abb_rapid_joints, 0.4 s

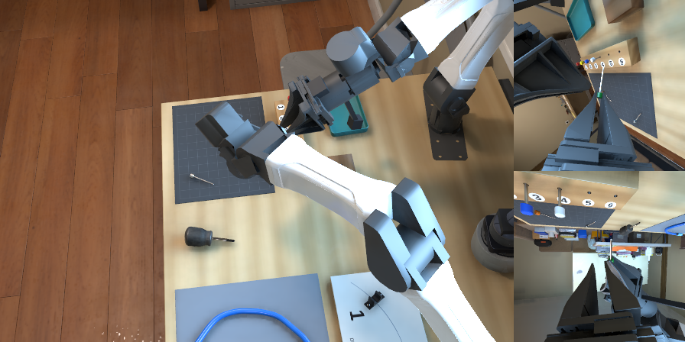R joints 25 -24 145 -5 95 -10, 390 -173 127, 85 30 -43, -41 89 -19, 18. L joints 40 46 54 43 54 28, 409 -141 120, -1 -76 -64, 41 59 -70, 9. Camera 364 576 1045, 7 -58 -81, -100 -4 -5
T_ROB_R: MoveAbsJ [24.5,-24.2,145.0,-5.0,94.9,-9.8], vmax, fine, tool0;
T_ROB_R: g_MoveTo 17.7;
T_ROB_L: MoveAbsJ [39.6,46.1,54.3,42.8,53.7,27.7], vmax, fine, tool0;
T_ROB_L: g_MoveTo 8.7;

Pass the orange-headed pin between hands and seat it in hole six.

T_ROB_R: MoveAbsJ [11.9,-10.7,133.4,3.6,78.8,-19.3], vmax, fine, tool0;
T_ROB_L: MoveAbsJ [44.4,40.1,60.1,39.7,64.2,18.9], vmax, fine, tool0;
T_ROB_L: g_MoveTo 0.0;
